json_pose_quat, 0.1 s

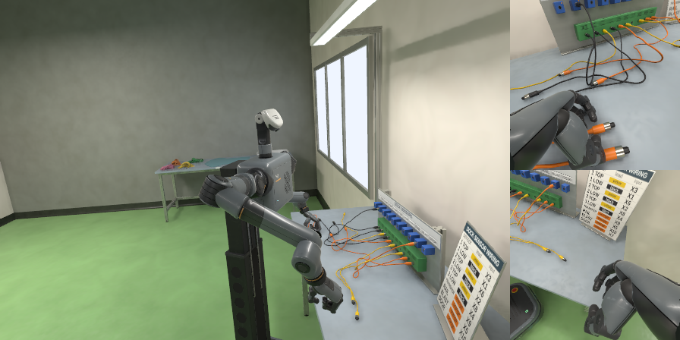R 424 -451 193, -38 17 -91, 89 34 -31, 12, tips 18 26 107, 26 66 109, 6 44 75, -13 40 67. L 100 476 -1, -2 -45 -89, -93 -32 18, 12, tips 17 -26 107, 26 -65 108, 6 -43 75, -13 -40 67. Base. Camera 686 -1325 849, -46 86 -22, 89 45 -9
{"right": {"position": [0.424, -0.451, 0.193], "rotation": [0.208, -0.574, -0.791, 0.042], "gripper": 0.012, "thumb": [0.018, 0.026, 0.107], "index": [0.026, 0.066, 0.109], "middle": [0.006, 0.044, 0.075], "ring": [-0.013, 0.040, 0.067]}, "left": {"position": [0.100, 0.476, -0.001], "rotation": [0.198, 0.802, -0.551, 0.121], "gripper": 0.012, "thumb": [0.017, -0.026, 0.107], "index": [0.026, -0.065, 0.108], "middle": [0.006, -0.043, 0.075], "ring": [-0.013, -0.040, 0.067]}, "base": [0.000, 0.000, 0.000]}

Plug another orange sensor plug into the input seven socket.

{"right": {"position": [0.424, -0.450, 0.194], "gripper": 0.013, "index": [0.026, 0.067, 0.109], "middle": [0.006, 0.044, 0.074], "ring": [-0.013, 0.040, 0.068]}, "left": {"position": [0.099, 0.476, -0.003], "rotation": [0.200, 0.802, -0.549, 0.120], "gripper": 0.007, "thumb": [0.017, -0.031, 0.107], "index": [0.026, -0.062, 0.109], "middle": [0.006, -0.043, 0.074]}}
